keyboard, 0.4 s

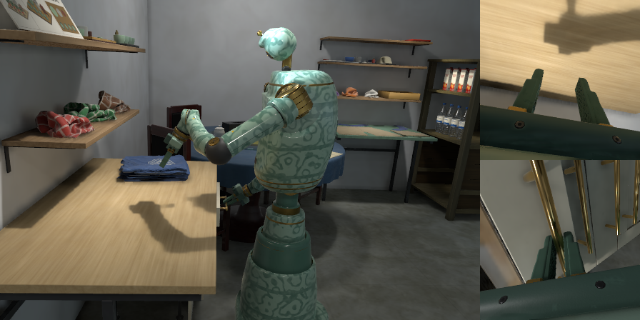R -40 764 1906, -83 55 -2, 55 83 3, 12. L -288 408 1425, -50 86 -2, 5 1 -100, 44. Base. Camera 1397, 1 26 97, 100 -5 0

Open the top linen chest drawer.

R> d43 w1 x12
